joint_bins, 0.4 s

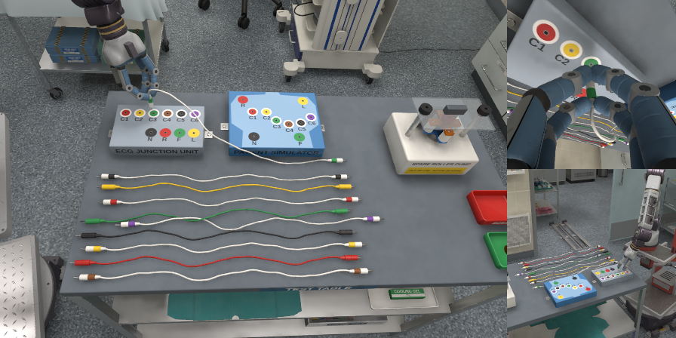R joints -27 21 122 -36 41 29, 726 117 105, 19 -33 -92, 89 45 2, 0, tips 18 -5 147, 18 6 148, -18 9 146, -18 -8 146. Torso joints 417. Base. Camera 705 -570 767, 25 49 -84, 93 -35 8

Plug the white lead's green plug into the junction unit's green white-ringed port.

128 132 129 125 125 132 0 128 128 128 128 128 128 128 128 128 128 128 128 128 128 128 128
